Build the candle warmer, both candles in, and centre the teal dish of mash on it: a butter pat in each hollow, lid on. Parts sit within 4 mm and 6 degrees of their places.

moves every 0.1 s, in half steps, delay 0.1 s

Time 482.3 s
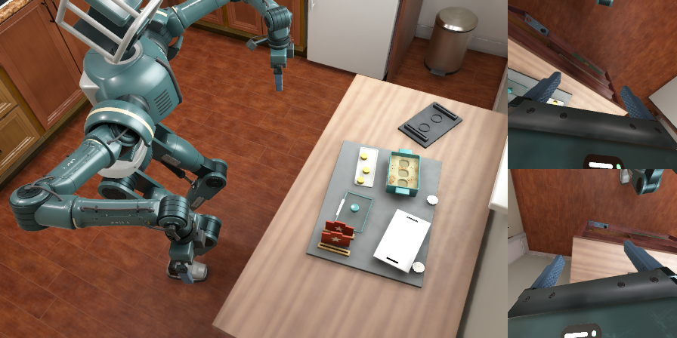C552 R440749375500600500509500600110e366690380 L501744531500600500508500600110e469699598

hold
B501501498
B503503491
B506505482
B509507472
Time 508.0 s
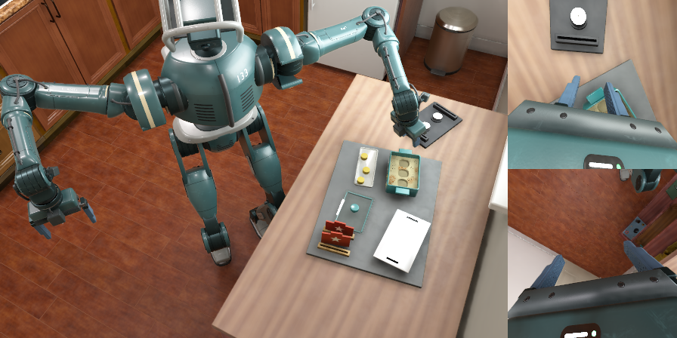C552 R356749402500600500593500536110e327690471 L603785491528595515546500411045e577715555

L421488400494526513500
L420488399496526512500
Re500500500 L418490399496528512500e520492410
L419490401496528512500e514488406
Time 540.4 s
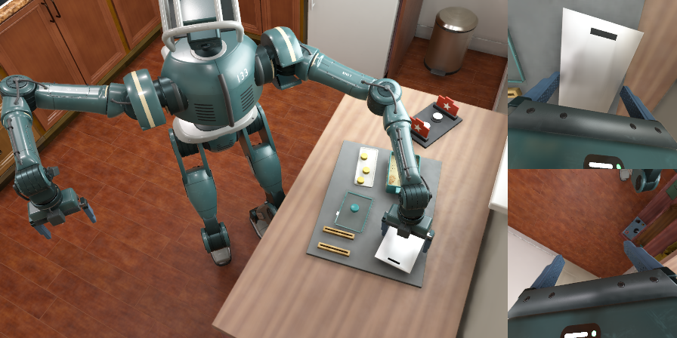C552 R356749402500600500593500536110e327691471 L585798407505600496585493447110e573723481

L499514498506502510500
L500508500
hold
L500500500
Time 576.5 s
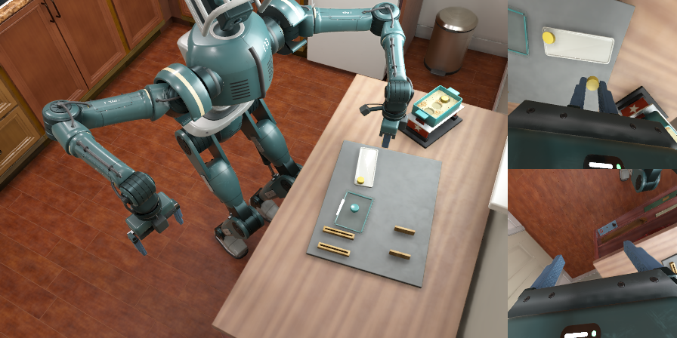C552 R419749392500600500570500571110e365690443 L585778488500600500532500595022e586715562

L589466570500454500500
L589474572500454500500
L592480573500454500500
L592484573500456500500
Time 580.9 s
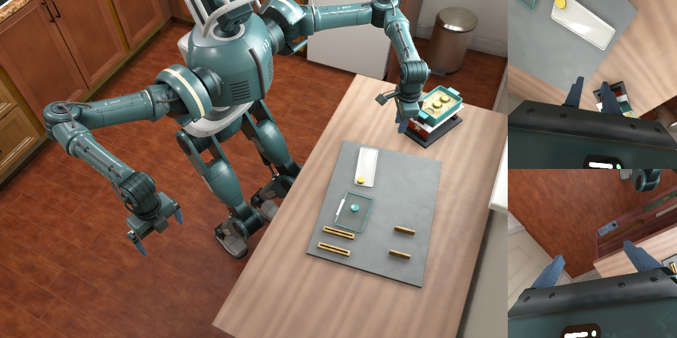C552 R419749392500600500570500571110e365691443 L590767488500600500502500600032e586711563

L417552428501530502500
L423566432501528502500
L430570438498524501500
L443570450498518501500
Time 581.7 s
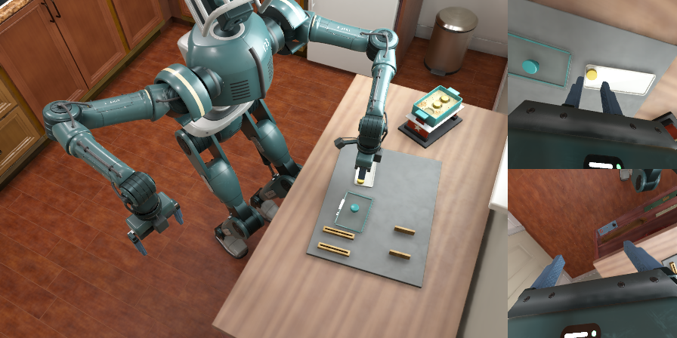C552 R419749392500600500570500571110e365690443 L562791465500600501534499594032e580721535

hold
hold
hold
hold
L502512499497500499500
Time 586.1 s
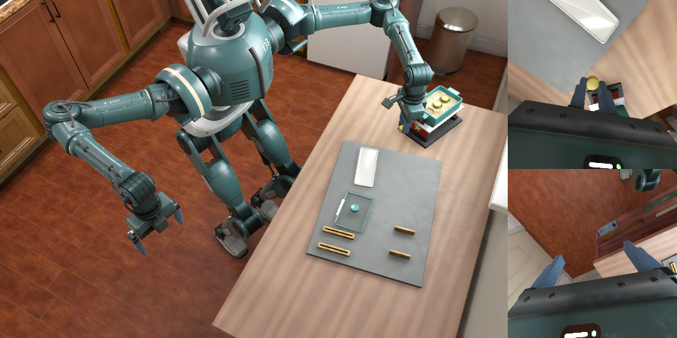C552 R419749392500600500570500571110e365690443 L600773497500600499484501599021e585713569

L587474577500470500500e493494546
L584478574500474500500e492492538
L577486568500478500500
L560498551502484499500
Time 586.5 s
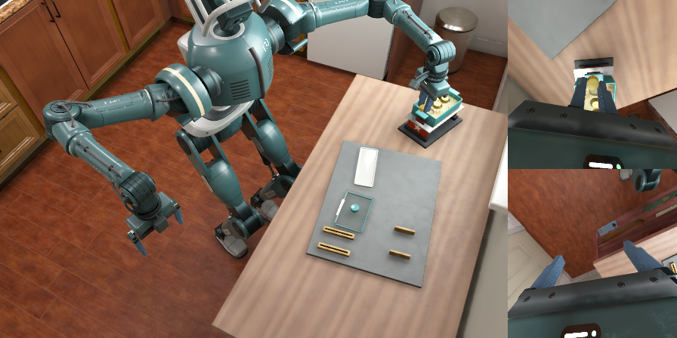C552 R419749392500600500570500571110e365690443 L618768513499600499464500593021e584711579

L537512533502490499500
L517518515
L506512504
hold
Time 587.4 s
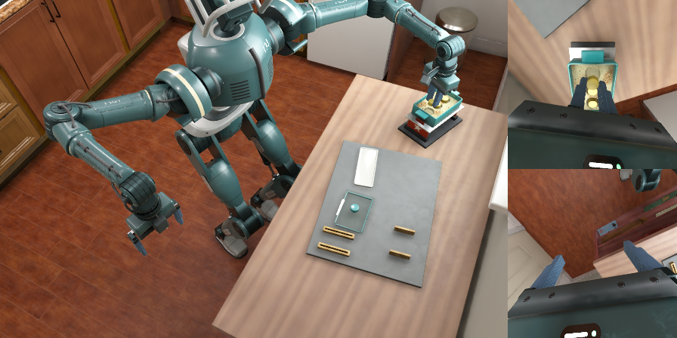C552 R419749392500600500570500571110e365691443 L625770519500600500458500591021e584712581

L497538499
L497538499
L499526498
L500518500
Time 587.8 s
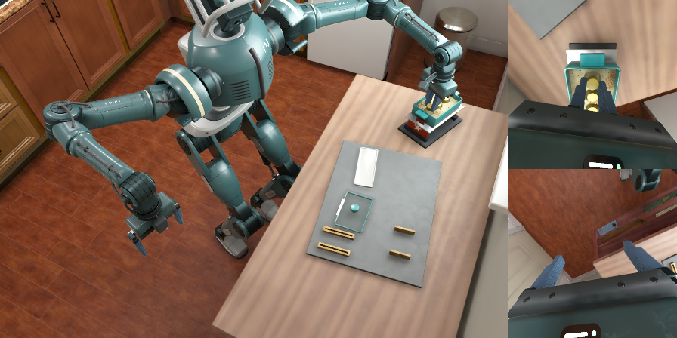C552 R419749392500600500570500571110e365691443 L625777519500600500458500591021e584715581

L500514500
L500508500
hold
hold
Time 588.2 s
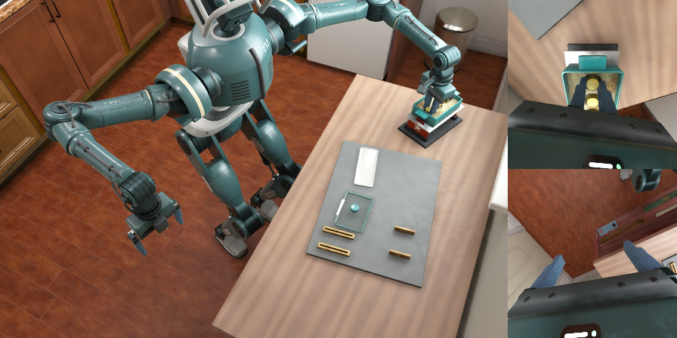C552 R419749392500600500570500571110e365691443 L625779519500600500458500591021e584715581

L500500500500500500511
hold
hold
hold
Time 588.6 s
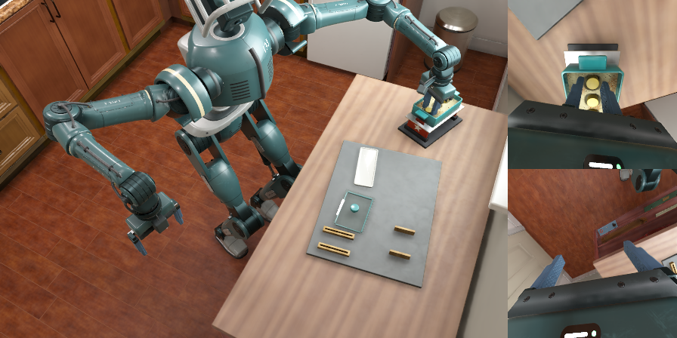C552 R419749392500600500570500571110e365691443 L625779519500600500458500591032e584715581

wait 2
L500476500500500500509
L495452493
L472440468499502498500
L447444439500506500500e504474477
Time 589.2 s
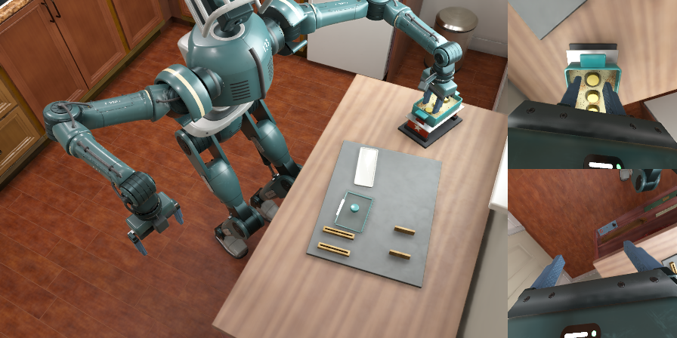C552 R419749392500600500570500571110e365691443 L624774519500600500458500591041e584714581

L431462420500508500500
L422482409500508500500
L419496406500506500500
L418500404500508500500
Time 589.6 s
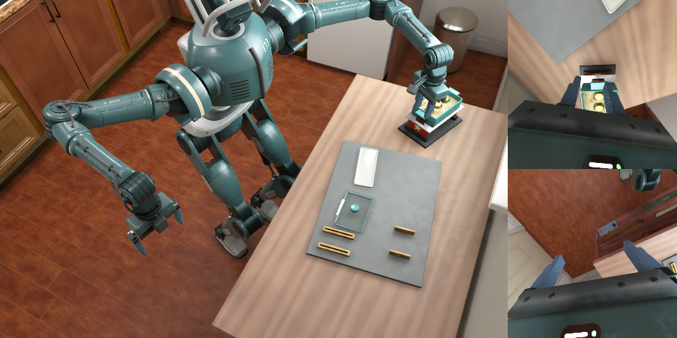C552 R419749392500600500570500571110e365690443 L611766503500600500463500593041e585710573

L416500405500510500500e501492424
L416500405500510500500
L419502406500508500500
L419506406499508503500
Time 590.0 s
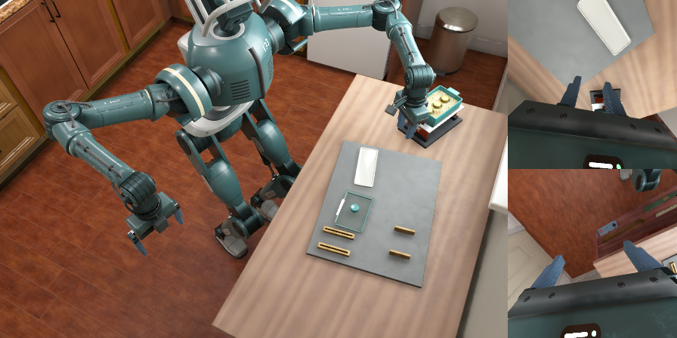C552 R419749392500600500570500571110e365690443 L590766480501600500470500595041e585709552

L419512406498510501500
L419522406500510500500e472506404
L422532409500508500500e465510404
Re500500500 L423542412498508501500e459516409
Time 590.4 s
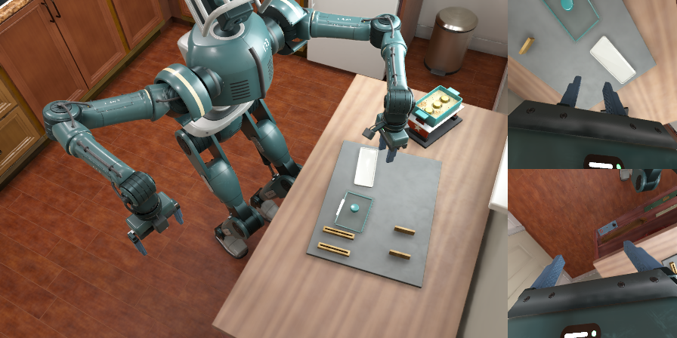C552 R419748392500600500570500571110e365690443 L575768462500600500475500597041e581711536

L427554415498508501500
L431560420499506498500
L442560433499504498500
L458558450497504499500
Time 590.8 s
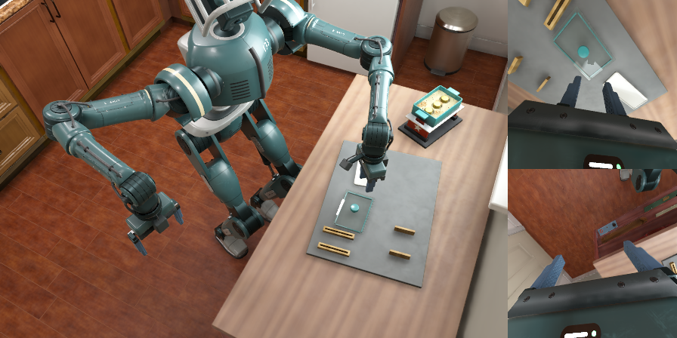C552 R419749392500600500570500571110e365690443 L559779444500600500481500598041e570716517

L481544473
L494526491
L500510500500500500500
hold
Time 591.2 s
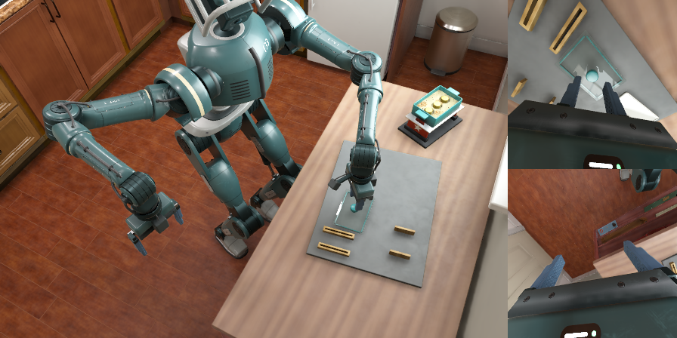C552 R419749392500600500570500571110e365690443 L553789437501600500482501598041e564722510

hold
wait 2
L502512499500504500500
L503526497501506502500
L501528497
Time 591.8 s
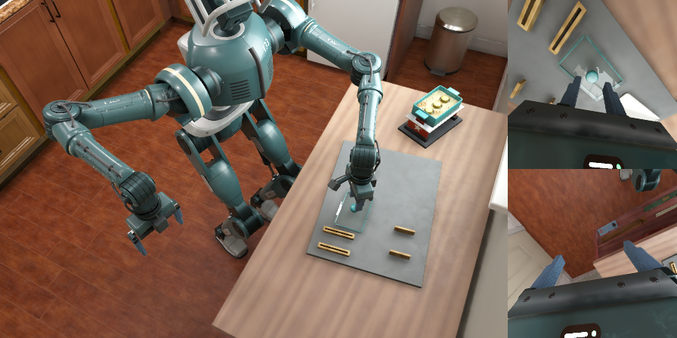C552 R419749392500600500570500571110e365690443 L553791437500600500484500599041e564723510

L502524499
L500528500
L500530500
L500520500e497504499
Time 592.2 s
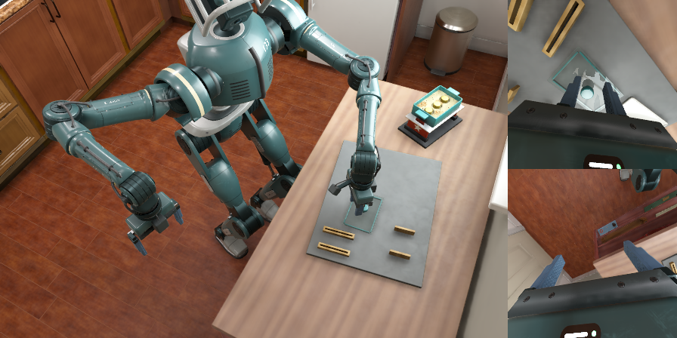C552 R419749392500600500570500571110e365690443 L553797436500600500485500599041e562727509

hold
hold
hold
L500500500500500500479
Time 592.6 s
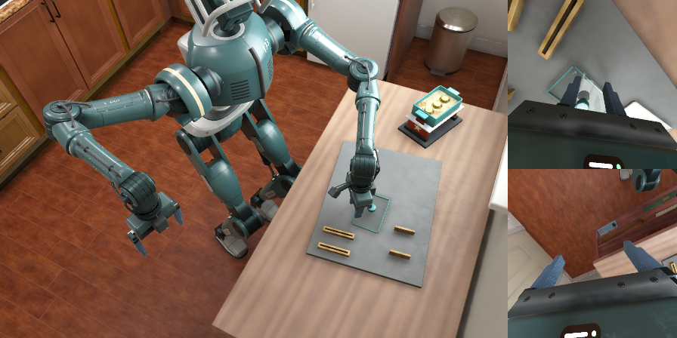C552 R419749392500600500570500571110e365690443 L553798436500600500485500599041e562726509

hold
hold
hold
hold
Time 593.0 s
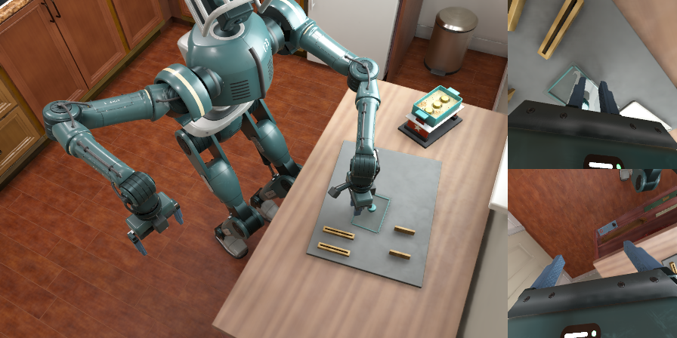C552 R419749392500600500570500571110e365690443 L553798436500600500485500599021e562726509

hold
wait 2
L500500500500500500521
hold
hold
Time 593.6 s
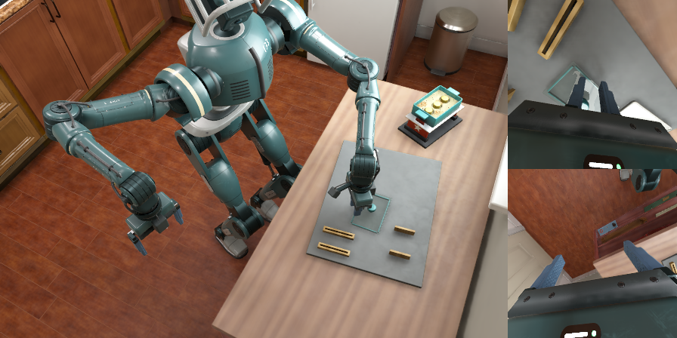C552 R419749392500600500570500571110e365690443 L553798436500600500485500599031e562726509

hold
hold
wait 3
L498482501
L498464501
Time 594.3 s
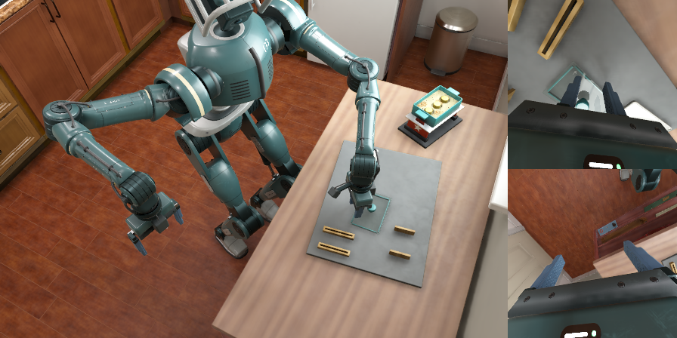C552 R419749392500600500570500571110e365690443 L553798437500600500485500599041e562726509

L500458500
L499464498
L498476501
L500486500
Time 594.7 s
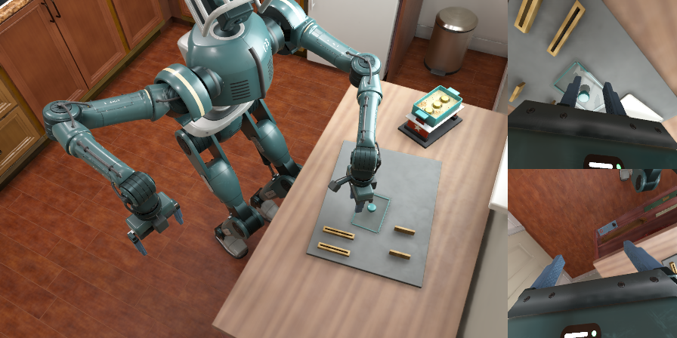C552 R419749392500600500570500571110e365690443 L553790436500600500485500599041e564723510

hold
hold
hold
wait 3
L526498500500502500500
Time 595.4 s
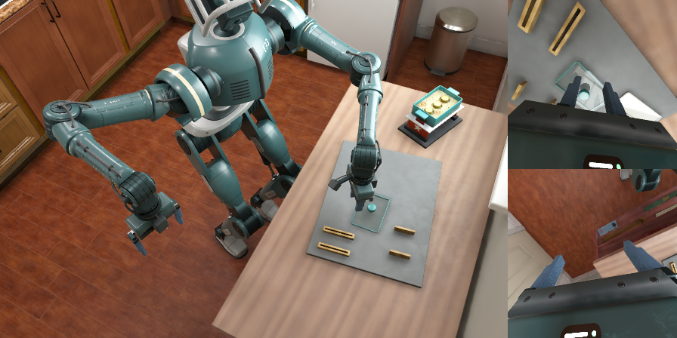C552 R419749392500600500570500571110e365690443 L553789436500600500485500599041e564722510

L554498500500504500500
L563498500
L552498500499502498500
L529498501
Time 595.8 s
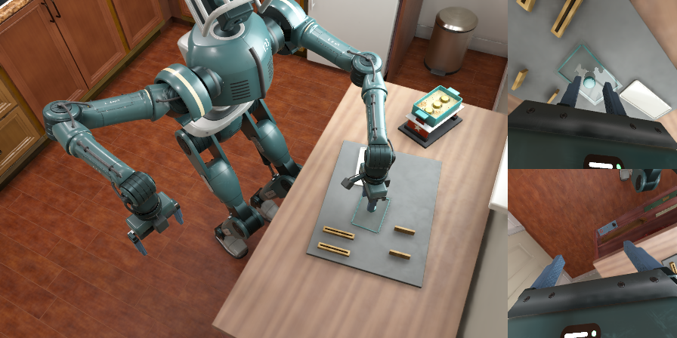C552 R419749392500600500570500571110e365690443 L563789436500600500487500599041e564722510

L511498500
hold
hold
hold
L499512498
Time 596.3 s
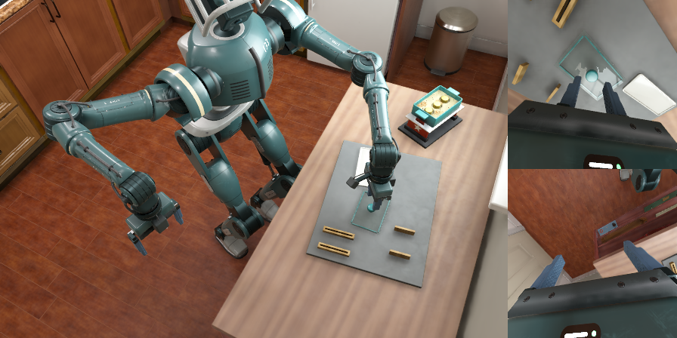C552 R419749392500600500570500571110e365690443 L566788436500600500487500599041e565722511

L501522497501500502500
L502526499
L502524499
L500528500e495510498
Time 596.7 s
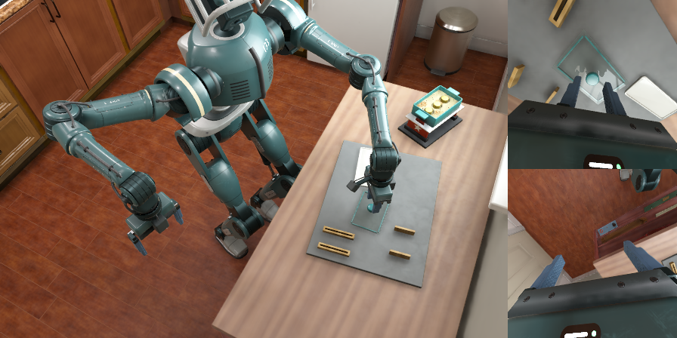C552 R419749392500600500570500571110e365690443 L566793436500600500487500599041e564724510

L500530500e494508496
L500520500
hold
hold
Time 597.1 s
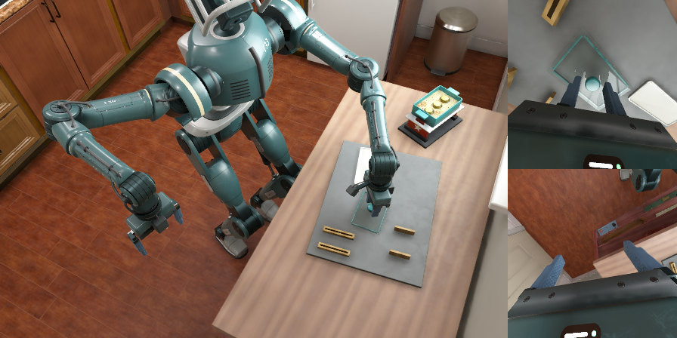C552 R419749392500600500570500571110e365690443 L566797436500600500487500599041e563726509

L500500500
L500500500500500500479
hold
L500500500
hold
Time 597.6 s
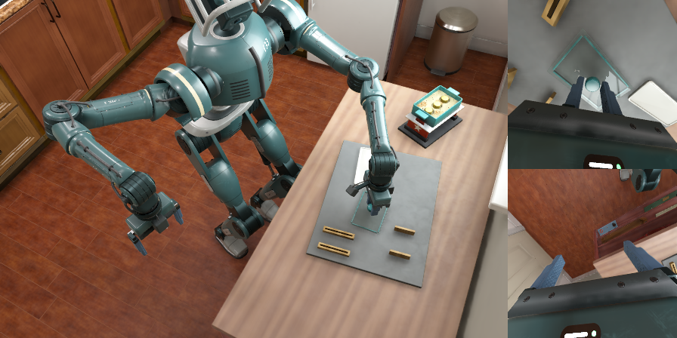C552 R419749392500600500570500571110e365690443 L566797436500600500487500599027e563726509

hold
hold
L500500500500500500493
hold
hold
L500500500500500500504
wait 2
L504482505
L509464511
L522450528500504500500
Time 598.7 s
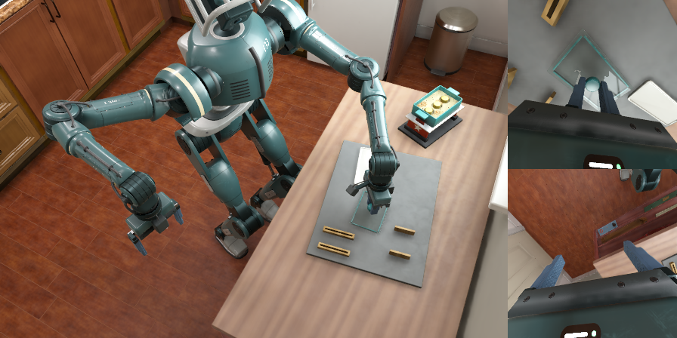C552 R419749392500600500570500571110e365690443 L566796436500600500487500599026e563726510

L536444546500506500500
L550440564500508500500
L558438574500510500500e553462578
L563442580500512500500e548464580
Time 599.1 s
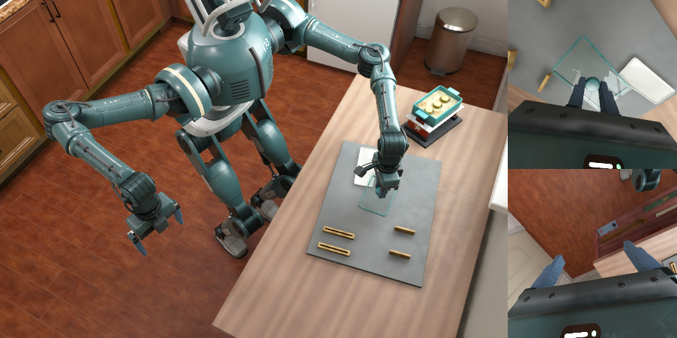C552 R419749392500600500570500571110e365690443 L573785445500600500491500600026e572719520

L564446582501514502500e541472580
L567454585501514502500e532474580
L568462587502514499500
L569470591502514499500
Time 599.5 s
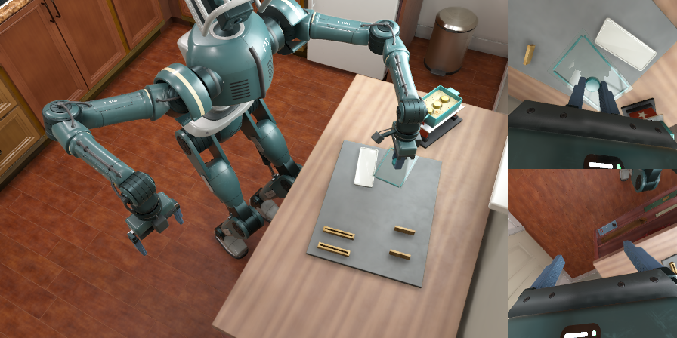C552 R419749392500600500570500571110e365690443 L587773463500600499501501600026e582713538

L571474590500516500500
L572480592500516500500
L571484590500514500500e506490573
L571484590500514500500
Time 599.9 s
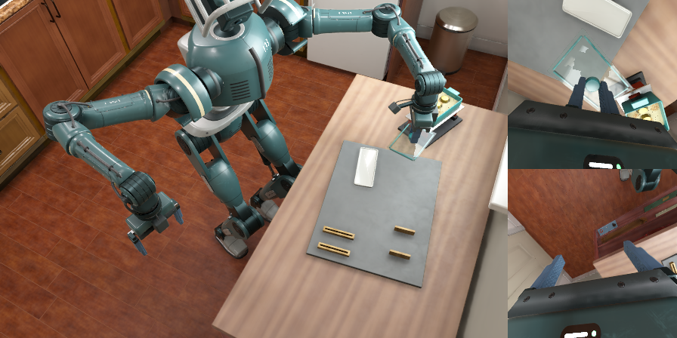C552 R419749392500600500570500571110e365691443 L605767485500600500514500599026e586710560

L572484592502514499500
L572486592502514499500
L572486592499514498500
L572486592499512498500
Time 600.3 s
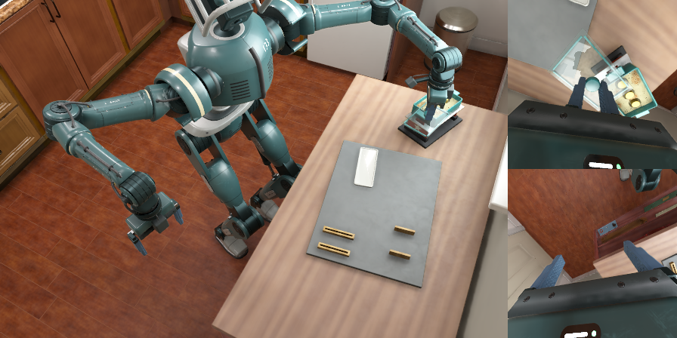C552 R419749392500600500570500571110e365690443 L618764502500600500523500597026e585710570

L568492589500510500500e493494537
L558504574500508500500
L543512554502506499500
L525518529
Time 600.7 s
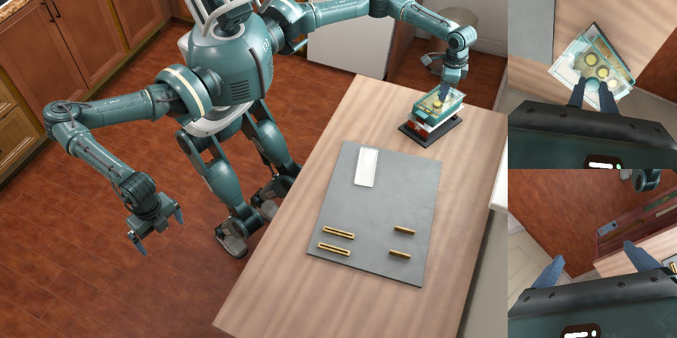C552 R419749392500600500570500571110e365691443 L633763521500600499531501595026e584710578

L508516510
L500508500
hold
hold
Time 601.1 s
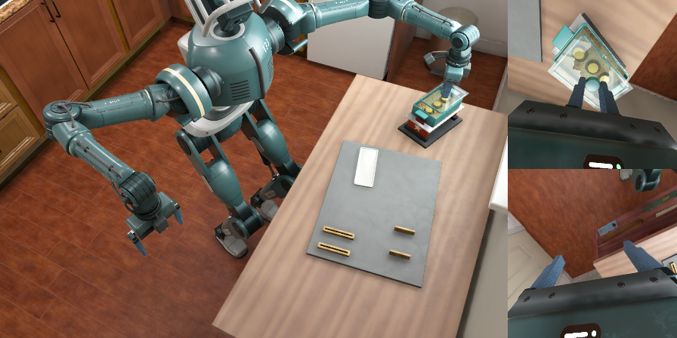C552 R419749392500600500570500571110e365690443 L636766525500600500532500595026e584711579

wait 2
L494502500
L486504502
L486508503
L488510503
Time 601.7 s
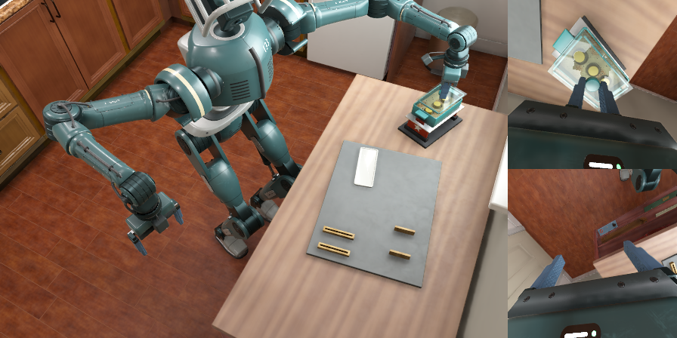C552 R419749392500600500570500571110e365690443 L634767525500600500532500595026e584712581

L494516500
L497520499
L500518500
L500514500
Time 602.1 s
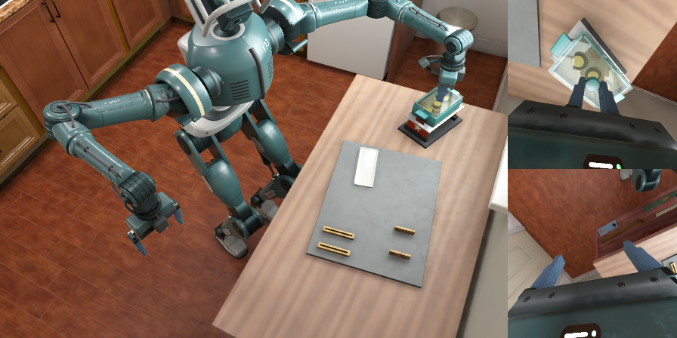C552 R419749392500600500570500571110e365690443 L633770525500600500532500595026e584713581

L501510502500500500500
hold
hold
L500500500500500500500
hold
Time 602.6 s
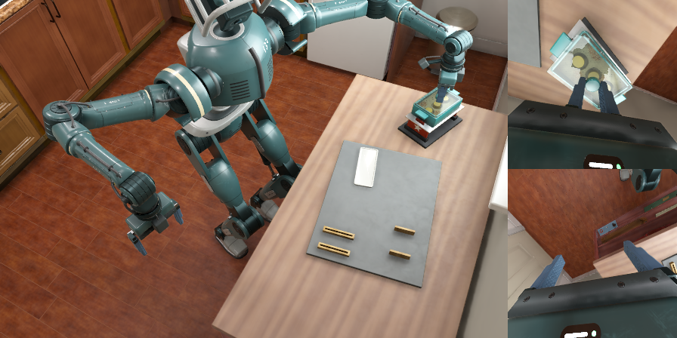C552 R419749392500600500570500571110e365691443 L633771525500600499532501595026e583713582

hold
hold
L500500500500500500516
hold
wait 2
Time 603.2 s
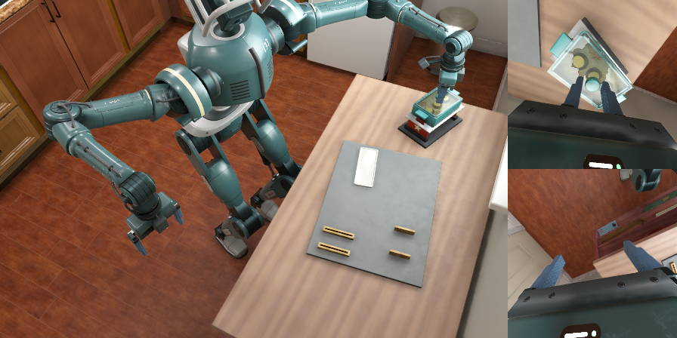C552 R419749392500600500570500571110e365691443 L633771525500600499532501595041e583713582

hold
hold
L501484502502500499500
L496464502
L475442497
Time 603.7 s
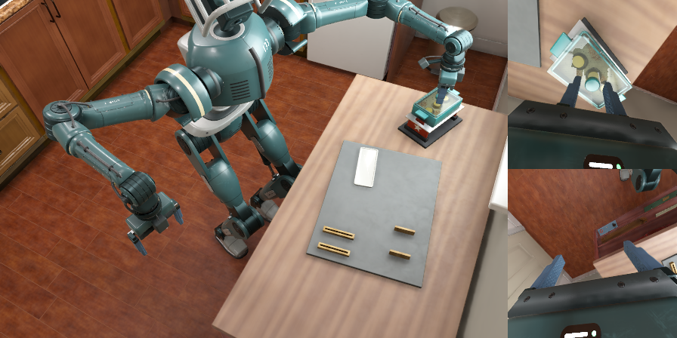C552 R419749392500600500570500571110e365691443 L633770525500600500532500595042e583713582

L450432494
L422442488
L403462485
L394474485
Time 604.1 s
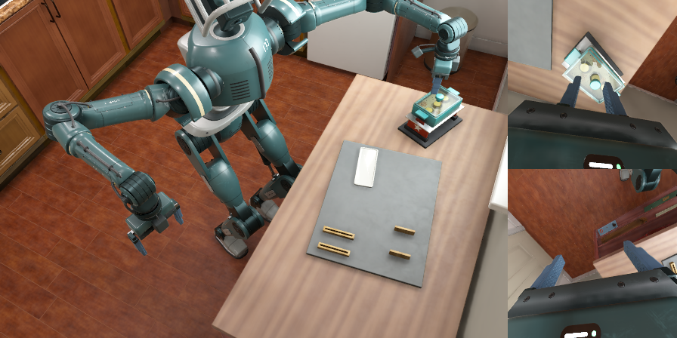C552 R419749392500600500570500571110e365691443 L620756523501600500532500595042e581709588

L393480485
L402484486501500502500e492490518
L412486486
L435490490
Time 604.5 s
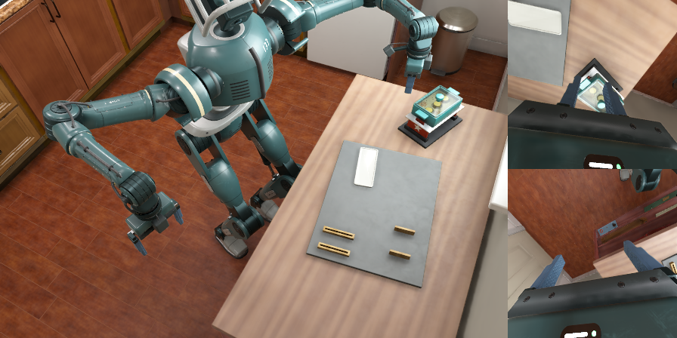C552 R419748392500600500570500571110e365690443 L599752520501600500532500595042e580708592

L457494494
L480498498
hold
hold
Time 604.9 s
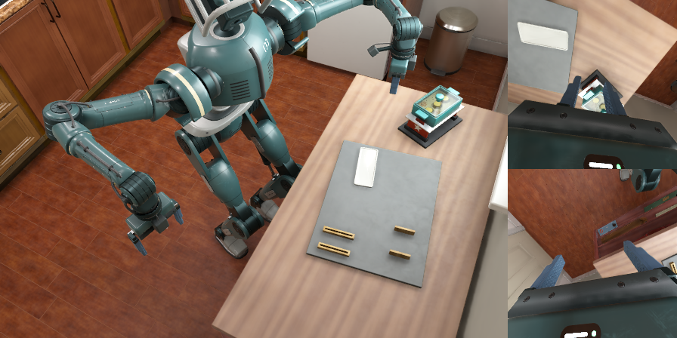C552 R419749392500600500570500571110e365690443 L591751519501600500532500595042e580708592

hold
L520504502500492500500
L543506506500480500500
L568512509501464502500
